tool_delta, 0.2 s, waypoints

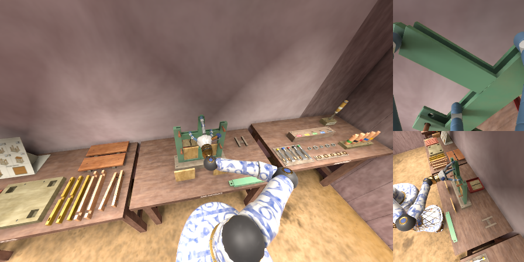R 28 551 620, -18 -8 98, -1 100 8, 142, tips 0 -81 146, 70 39 147, -68 36 148. Base. Head -10 43. Camera 943, 0 68 73, 100 0 0

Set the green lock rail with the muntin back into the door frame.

R500540497499500500500t500503500i500508498m498510497 B500500500
